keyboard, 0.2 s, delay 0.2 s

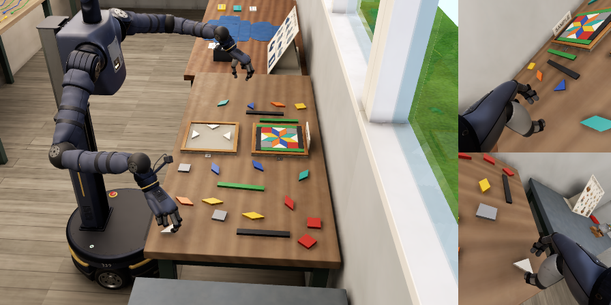R -195 1055 1081, 0 100 0, 71 0 -70, 42, tips 15 19 124, 24 76 125, 6 76 125, -10 41 66, -22 39 60. L 61 983 2006, 1 100 0, -95 1 32, 42, tips 15 -18 124, 24 -75 125, 6 -75 125, -10 -40 66, -22 -39 59. Base. Camera 1095, 0 58 81, 100 0 0

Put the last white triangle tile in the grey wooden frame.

R> d1 f9 x7 index 0 -1 0 middle 0 -1 0
